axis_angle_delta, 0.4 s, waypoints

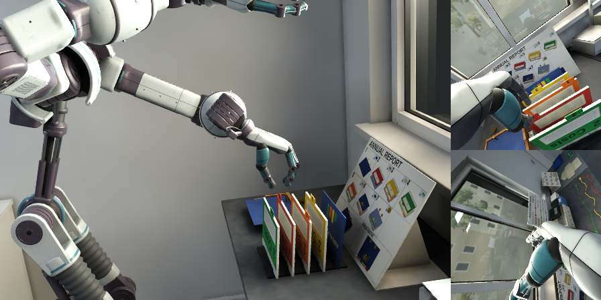R 626 -441 737, 95 30 -1, 27 -87 -41, 119, tips 21 -14 152, 30 130 154, 6 130 155. L 619 -224 211, 8 1 -100, -100 -1 -8, 21, tips 21 -37 153, 34 -79 155, 9 -79 154. Base. Camera 396 -1630 740, 5 96 -28, 99 -9 -10

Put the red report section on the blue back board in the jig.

right position: 0.0 0.0 0.0; thumb: 0.0 0.0 0.0
left position: -0.1 0.1 -0.8; gripper: 1.3; thumb: 0.0 -0.3 0.0; index: 0.0 0.5 0.0; middle: 0.0 0.5 0.0
